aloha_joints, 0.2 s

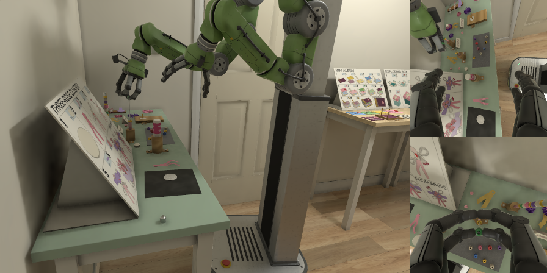R joints -21 6 27 83 41 -113 117, 568 13 174, 34 22 -91, 54 -84 0, 0, tips 18 -8 131, 18 5 130, -18 13 130, -18 -13 130. L joints 13 -40 32 137 160 138 135, 336 124 253, 38 -44 -82, -93 -16 -34, 126, tips 18 74 147, 18 -74 147, -18 -74 147, -18 74 147. Torso joints 786. Base. Camera 336 1015 378, -8 -94 -33, -100 7 4
[0.224, -0.690, 0.552, 2.399, 2.790, 2.417, 2.360, 1.00, 0.018, 0.074, 0.147, 0.018, -0.074, 0.147, -0.018, -0.074, 0.147, -0.018, 0.074, 0.147, -0.368, 0.105, 0.469, 1.448, 0.724, -1.965, 2.034, 0.00, 0.018, -0.008, 0.131, 0.018, 0.005, 0.130, -0.018, 0.013, 0.130, -0.018, -0.013, 0.130, 0.786, 0.000, 0.000, 0.000]

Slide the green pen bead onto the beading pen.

[0.224, -0.689, 0.552, 2.398, 2.790, 2.417, 2.360, 1.00, 0.018, 0.074, 0.147, 0.018, -0.074, 0.147, -0.018, -0.074, 0.147, -0.018, 0.074, 0.147, -0.368, 0.103, 0.445, 1.440, 0.700, -1.916, 2.006, 0.00, 0.018, -0.006, 0.130, 0.018, 0.003, 0.129, -0.018, 0.010, 0.129, -0.018, -0.010, 0.129, 0.786, 0.000, 0.000, 0.000]
